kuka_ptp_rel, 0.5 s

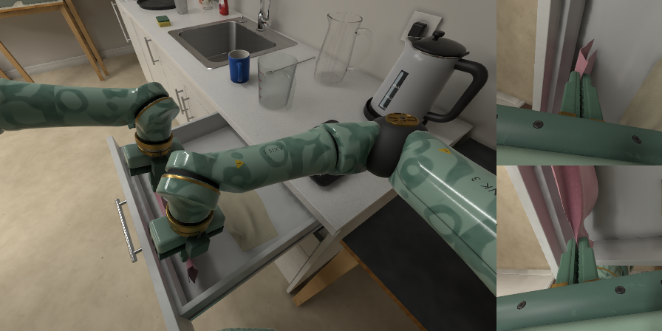R joints 86 0 -94 107 -125 89 47, 289 122 907, -14 23 -96, 53 -80 -27, 2. L joints 104 37 -111 103 -122 107 64, 448 223 909, -15 24 -96, 53 -80 -28, 2. Torso joints 303. Base. Head 0 50. Camera 157 0 1334, 64 0 -77, 0 -100 0

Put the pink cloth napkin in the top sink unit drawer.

R: PTP_REL {A1 -0.54, A2 -0.27, A3 -0.28, A4 -0.17, A5 -0.49, A6 -0.58, A7 0.31}
R: GRIP(0.0)
L: PTP_REL {A1 -0.44, A2 0.45, A3 -0.20, A4 0.29, A5 -0.35, A6 -0.47, A7 0.21}
L: GRIP(0.0)
